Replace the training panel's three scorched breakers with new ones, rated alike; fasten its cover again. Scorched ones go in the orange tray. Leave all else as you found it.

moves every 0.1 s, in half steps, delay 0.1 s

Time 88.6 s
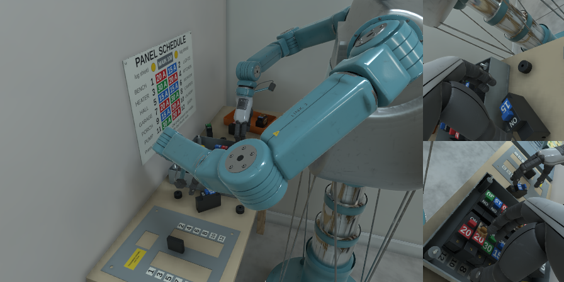C530 R527627473507598517463518409055t515512625i524582625m506582625e574563543 L496636417493598518407500463091t515506624i524400625m507400625e516572350

R494534460502492499500 L498492505471500490500
R497536482 L500494504478500491500
R500532494 L500498504487500494500
R500530500 L499500503495500498500
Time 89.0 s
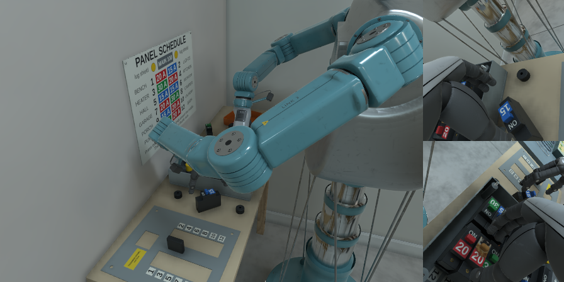C530 R526634468507598518466519408055t515512625i524582625m506582625e571567537 L496635418500600501407500463091t515506624i524400625m507400625e513570358

R500524500
R500514500
L500498500500500500500
hold
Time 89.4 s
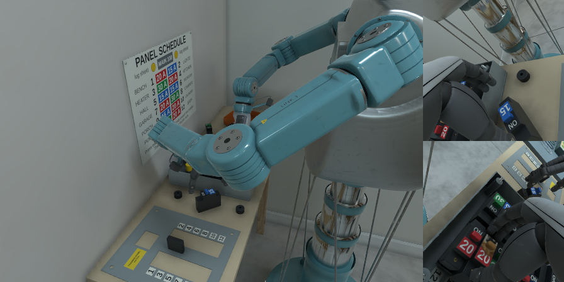C530 R526637468506598518466519408055t515512625i524582625m506582625e572568536 L496635418500600500407500463091t515506624i524400625m507400625e513570358

L500500500
hold
hold
L500502500
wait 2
